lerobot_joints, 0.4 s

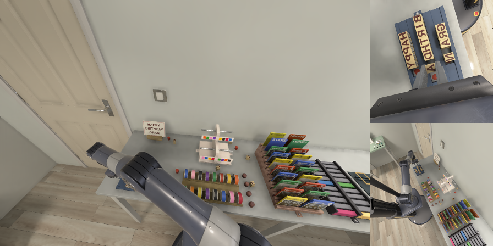R joints -65 76 29 -9 97 157, 334 516 46, -1 -40 -92, -100 3 0, 21. Torso joints 495. Base. Camera 25 164 729, 76 7 -65, 10 -100 0
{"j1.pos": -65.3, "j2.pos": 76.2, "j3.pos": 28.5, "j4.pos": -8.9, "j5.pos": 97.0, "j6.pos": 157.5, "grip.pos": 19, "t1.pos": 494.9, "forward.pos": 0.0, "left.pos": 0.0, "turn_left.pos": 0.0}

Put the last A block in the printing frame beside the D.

{"j1.pos": -65.2, "j2.pos": 76.1, "j3.pos": 30.6, "j4.pos": -8.9, "j5.pos": 95.1, "j6.pos": 157.6, "grip.pos": 0, "t1.pos": 494.9, "forward.pos": 0.1, "left.pos": 0.1, "turn_left.pos": 0.0}
